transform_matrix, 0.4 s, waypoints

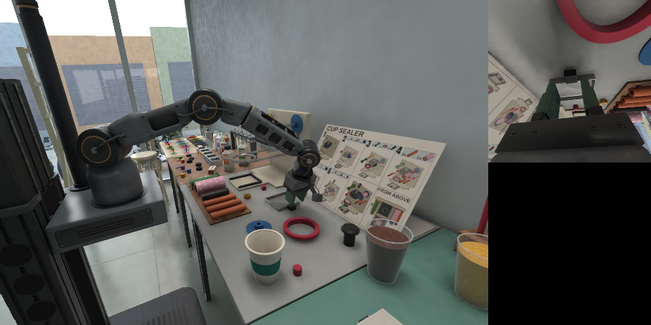R 611 -164 57, -1 32 -95, -100 -6 -1, 37. Base. Camera 151 -766 452, 39 87 -32, 90 -43 -7
matrix: 0.058 -0.998 -0.012 0.611 -0.945 -0.059 0.322 -0.164 -0.322 -0.007 -0.947 0.057; gripper: 0.037
base: 0.000 0.000 0.000

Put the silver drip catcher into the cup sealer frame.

matrix: 0.050 -0.999 -0.010 0.609 -0.945 -0.050 0.322 -0.158 -0.322 -0.007 -0.947 0.029
